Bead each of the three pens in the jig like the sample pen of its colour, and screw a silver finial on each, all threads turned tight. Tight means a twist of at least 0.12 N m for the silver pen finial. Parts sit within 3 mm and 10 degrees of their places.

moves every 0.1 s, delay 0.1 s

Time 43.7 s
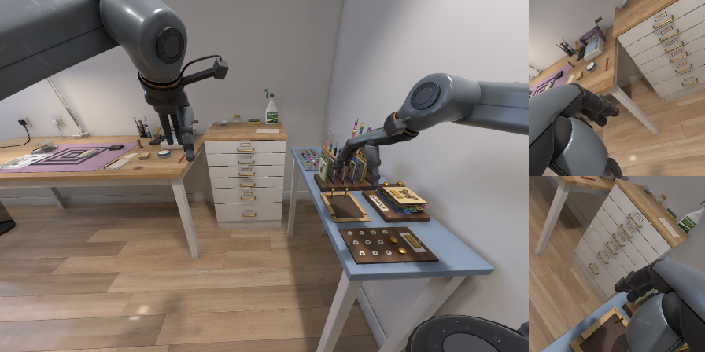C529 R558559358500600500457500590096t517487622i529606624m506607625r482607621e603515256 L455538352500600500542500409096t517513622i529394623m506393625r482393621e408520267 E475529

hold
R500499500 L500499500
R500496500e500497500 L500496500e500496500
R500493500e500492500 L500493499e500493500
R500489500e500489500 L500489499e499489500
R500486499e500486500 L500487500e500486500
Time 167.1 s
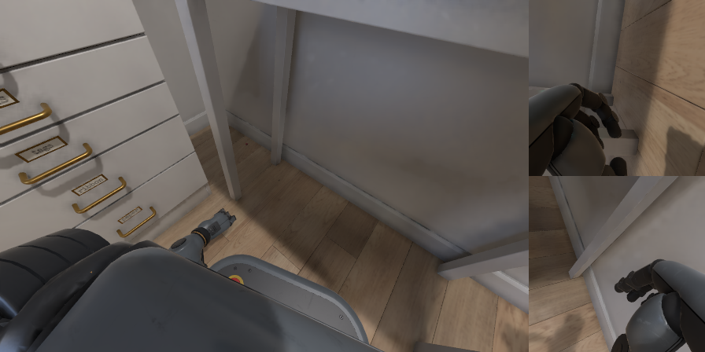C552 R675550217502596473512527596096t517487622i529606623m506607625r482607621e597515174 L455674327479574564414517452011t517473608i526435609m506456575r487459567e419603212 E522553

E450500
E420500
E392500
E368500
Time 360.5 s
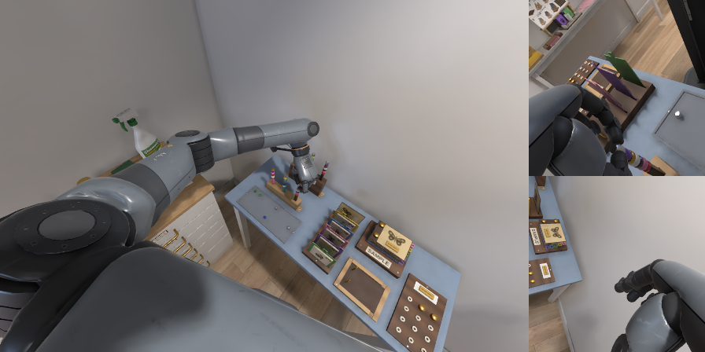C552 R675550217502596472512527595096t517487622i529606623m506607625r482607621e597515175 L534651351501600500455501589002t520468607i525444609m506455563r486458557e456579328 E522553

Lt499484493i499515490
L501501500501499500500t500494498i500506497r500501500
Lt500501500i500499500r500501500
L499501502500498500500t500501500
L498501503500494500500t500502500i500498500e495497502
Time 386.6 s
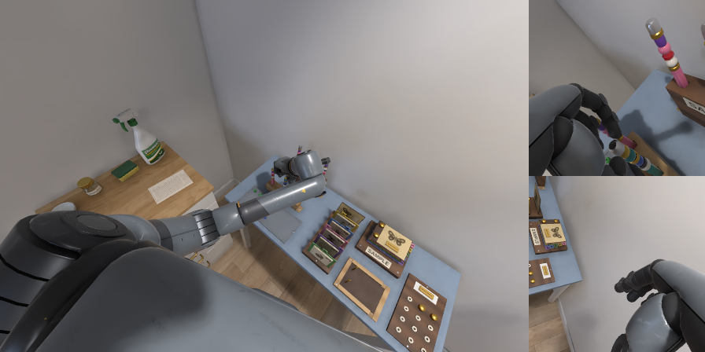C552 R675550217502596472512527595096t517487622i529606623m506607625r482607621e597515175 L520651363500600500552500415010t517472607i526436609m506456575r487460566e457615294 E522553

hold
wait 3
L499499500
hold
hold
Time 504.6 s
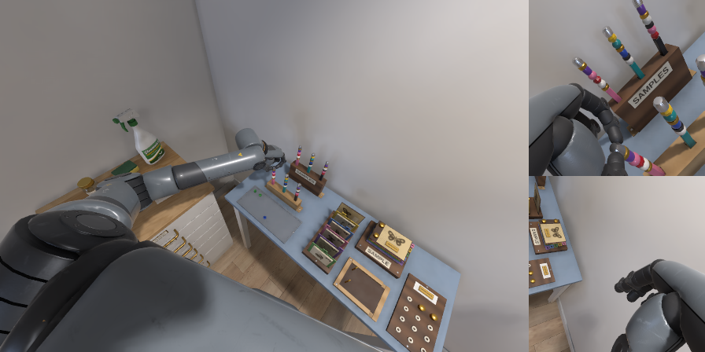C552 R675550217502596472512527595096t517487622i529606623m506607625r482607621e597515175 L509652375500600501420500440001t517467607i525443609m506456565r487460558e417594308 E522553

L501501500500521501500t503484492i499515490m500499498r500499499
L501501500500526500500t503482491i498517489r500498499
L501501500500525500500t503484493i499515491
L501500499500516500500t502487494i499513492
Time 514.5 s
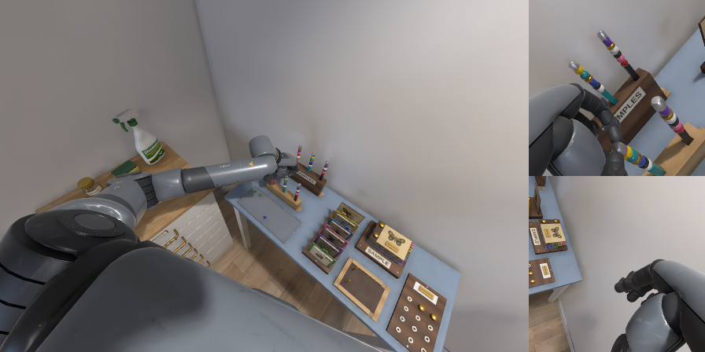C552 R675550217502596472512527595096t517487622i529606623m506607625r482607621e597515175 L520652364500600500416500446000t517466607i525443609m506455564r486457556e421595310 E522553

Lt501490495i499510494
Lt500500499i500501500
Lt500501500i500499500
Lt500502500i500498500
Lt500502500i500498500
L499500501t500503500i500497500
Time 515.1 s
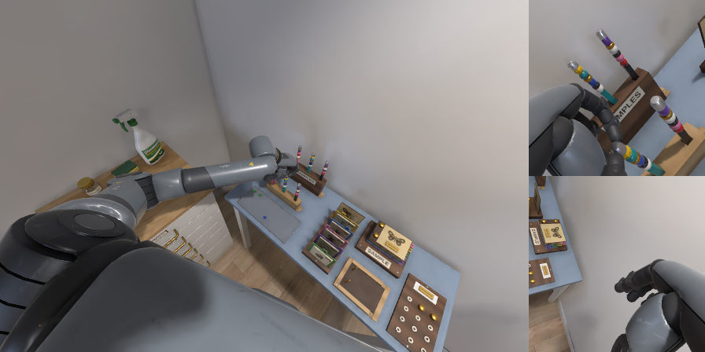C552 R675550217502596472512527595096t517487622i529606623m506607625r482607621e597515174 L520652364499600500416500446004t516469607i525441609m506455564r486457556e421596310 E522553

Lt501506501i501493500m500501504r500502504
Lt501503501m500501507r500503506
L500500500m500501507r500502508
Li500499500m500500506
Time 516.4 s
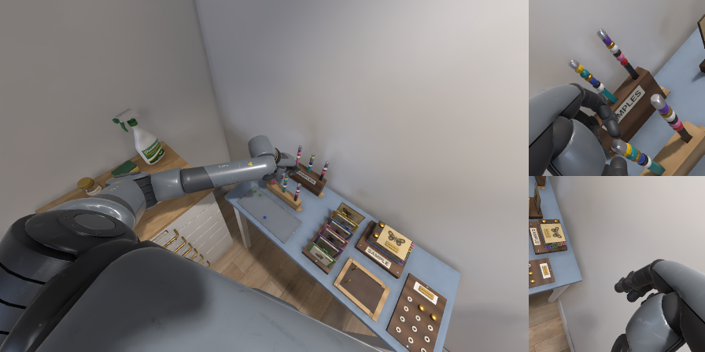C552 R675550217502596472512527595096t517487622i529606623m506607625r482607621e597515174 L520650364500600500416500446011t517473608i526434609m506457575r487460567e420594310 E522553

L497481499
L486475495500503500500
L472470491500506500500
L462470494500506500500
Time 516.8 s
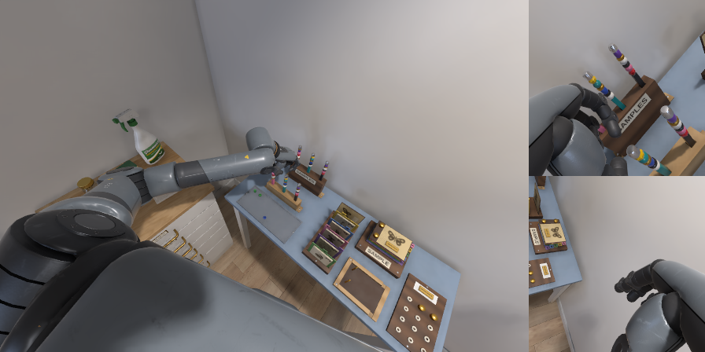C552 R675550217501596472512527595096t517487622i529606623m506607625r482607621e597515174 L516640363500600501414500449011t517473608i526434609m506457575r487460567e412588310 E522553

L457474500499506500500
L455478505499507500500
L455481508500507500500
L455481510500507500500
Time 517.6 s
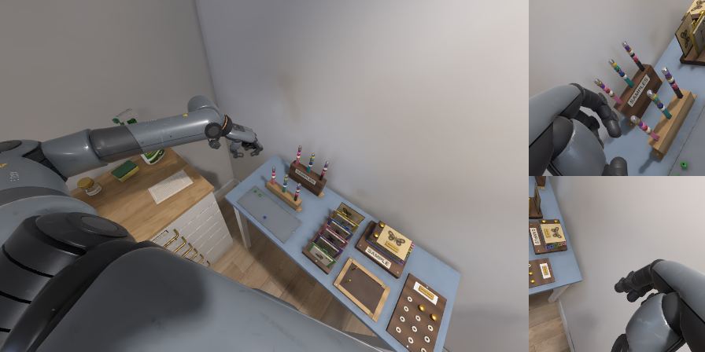C552 R675550217501596472512527595096t517487622i529606623m506607625r482607621e597515174 L478621367500600501406500466011t517473608i526434609m506457575r487460567e389559299 E522553

hold
L500500501
hold
hold
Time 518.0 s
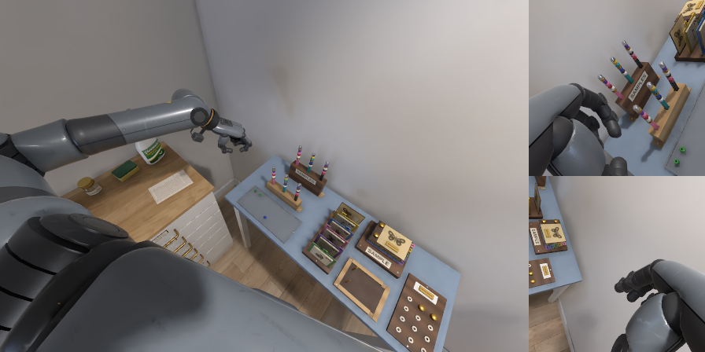C552 R675550217502596472512527595096t517487622i529606623m506607625r482607621e597515174 L473620368500600501405500468011t517473608i526434609m506457575r487460567e389558299 E522553

hold
hold
hold
hold
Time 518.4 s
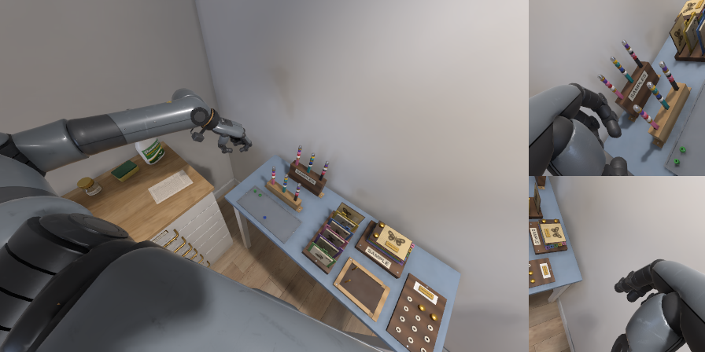C552 R675550217502596472512527595096t517487622i529606623m506607625r482607621e597515175 L473620368500600501405500468011t517473608i526434609m506457575r487460567e389558299 E522553

hold
hold
hold
hold
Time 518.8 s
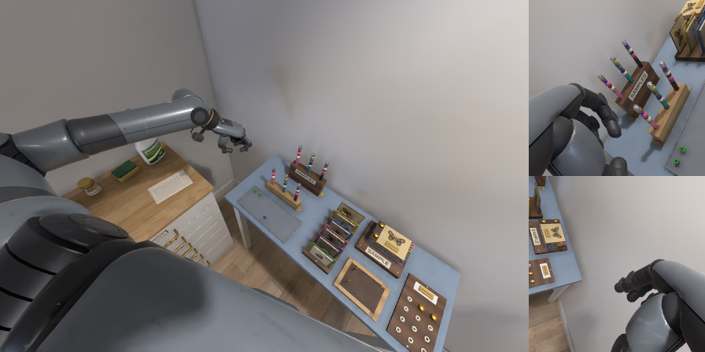C552 R675550217502596472512527595096t517487622i529606623m506607625r482607621e597515174 L473620368499600501405500468011t517473608i526434609m506457575r487460567e389558299 E522553

hold
hold
hold
hold
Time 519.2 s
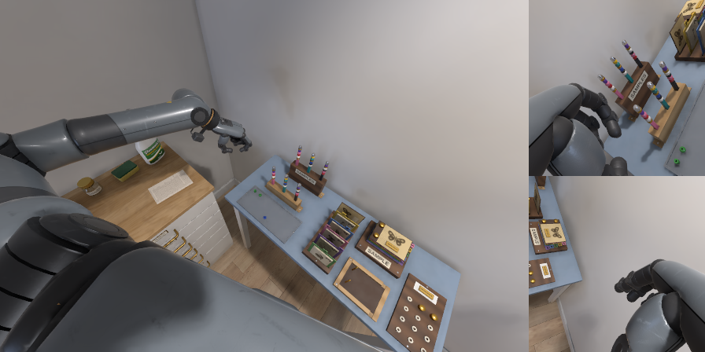C552 R675550217502596472512527595096t517487622i529606623m506607625r482607621e597515174 L473620368500600501405500468011t517473608i526434609m506457575r487460567e389558299 E522553

hold
hold
hold
hold
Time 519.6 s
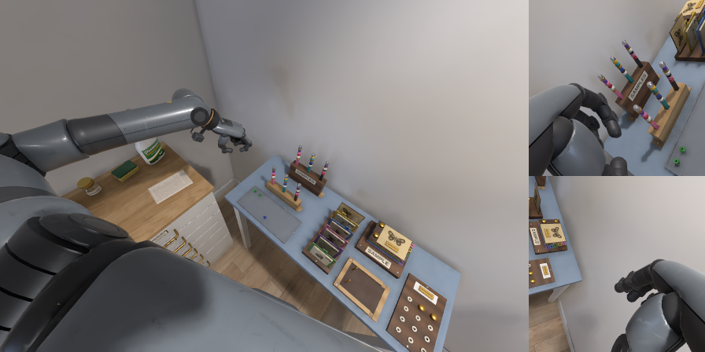C552 R675550217502596472512527595096t517487622i529606623m506607625r482607621e597515174 L473620368500600501405500468011t517473608i526434609m506457575r487460567e389558299 E522553

done
